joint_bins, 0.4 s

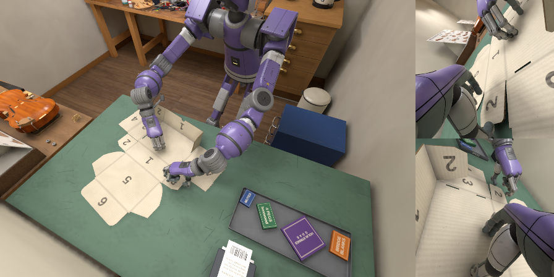R joints 79 24 -44 75 62 -69 -26, 610 -75 18, 0 -1 -100, 55 83 -1, 63, tips 15 8 124, 21 85 125, 4 85 125, -12 86 122. L joints 96 17 -61 30 110 -49 -94, 732 119 18, 41 -11 -91, -26 94 -23, 36, tips 14 -11 111, 15 -80 110, 6 -44 74, -10 -41 66. Torso joints 400. Base. Camera 933 406 747, -50 -33 -80, -55 83 0

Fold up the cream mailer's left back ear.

128 128 128 127 128 128 128 160 128 128 128 128 128 128 128 128 128 128 128 128 125 142 130 158 151 136 135 84 128 127 127 128 128 128 128 128 128 128 128 128 128 128 128 128
